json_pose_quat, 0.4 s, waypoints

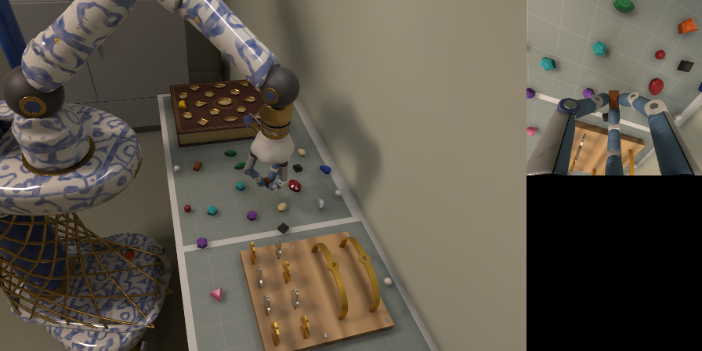R 567 -30 76, 0 0 -100, 98 21 0, 14, tips 0 -16 146, 12 8 147, -12 7 146. Base. Camera 558 -634 711, -1 70 -72, 99 8 7
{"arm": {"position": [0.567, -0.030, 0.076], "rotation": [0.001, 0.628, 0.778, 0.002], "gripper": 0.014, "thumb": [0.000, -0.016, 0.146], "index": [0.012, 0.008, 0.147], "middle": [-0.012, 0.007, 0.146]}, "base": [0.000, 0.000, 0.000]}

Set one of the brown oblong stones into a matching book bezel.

{"arm": {"position": [0.567, -0.032, 0.076], "rotation": [0.001, 0.628, 0.778, 0.003], "gripper": 0.000, "thumb": [0.000, -0.011, 0.144], "index": [0.006, 0.003, 0.143], "middle": [-0.008, 0.005, 0.144]}, "base": [0.014, 0.019, 0.000]}
